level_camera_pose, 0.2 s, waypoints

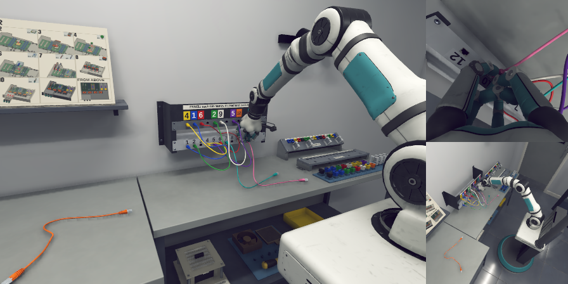R 164 282 1037, -11 87 47, -96 2 -27, 6, tips 0 -7 142, -14 5 115, 7 9 137, -5 14 139, 20 7 90. Base. Camera 1308, 0 27 96, 100 -2 0
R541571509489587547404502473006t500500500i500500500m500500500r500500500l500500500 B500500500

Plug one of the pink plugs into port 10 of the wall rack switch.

R540570512487586549404502472000t500518486i496501492m495491493r502488493l499500503
